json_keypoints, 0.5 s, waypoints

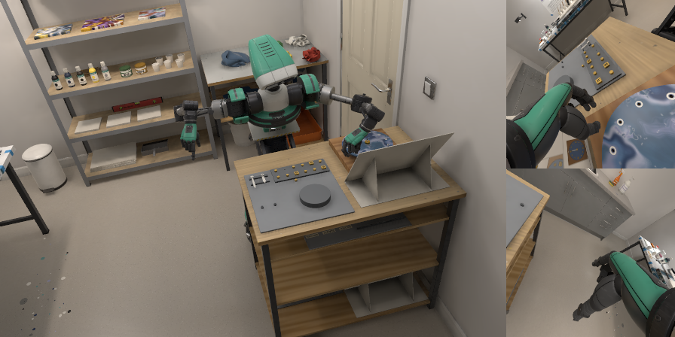R 400 -475 178, -1 0 -100, 94 -35 0, 70, tips 15 -12 123, 16 102 125, 6 44 74, -10 40 66, -22 39 60. L 576 252 97, -1 1 -100, -2 100 1, 29, tips 15 -25 124, 24 -68 126, 6 -69 126, -10 -40 66, -22 -39 60. Base. Camera 2097 -416 1246, -80 10 -59, 21 97 -12
{"right": {"points": [400.5, -474.5, 297.5, 357.6, -459.4, 177.7, 442.2, -490.5, 177.4], "thumb": [15.3, -12.0, 123.1], "index": [15.5, 102.4, 124.8], "middle": [6.3, 43.8, 74.2], "ring": [-9.7, 39.8, 66.5], "little": [-21.6, 39.1, 60.1]}, "left": {"points": [576.4, 251.0, 216.6, 575.2, 276.9, 96.9, 576.4, 228.0, 96.3], "thumb": [15.0, -24.7, 124.3], "index": [23.7, -68.3, 125.8], "middle": [6.1, -69.1, 125.6], "ring": [-10.0, -40.0, 66.0], "little": [-21.8, -38.7, 60.0]}, "base": [0.0, 0.0, 0.000]}

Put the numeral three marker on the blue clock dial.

{"right": {"points": [400.4, -474.6, 297.2, 357.6, -459.5, 177.4, 441.9, -490.5, 177.1], "thumb": [15.7, -11.6, 123.1], "index": [15.4, 105.3, 123.7], "middle": [6.2, 43.9, 73.9], "ring": [-9.7, 39.9, 66.4], "little": [-21.4, 39.1, 60.0]}, "left": {"points": [550.9, 58.1, 215.2, 550.2, 83.2, 95.3, 549.8, 34.1, 95.1], "thumb": [14.8, -24.6, 124.2], "index": [23.7, -67.8, 125.8], "ring": [-10.1, -40.1, 66.1], "little": [-21.6, -38.6, 59.9]}, "base": [0.1, 0.1, 0.000]}
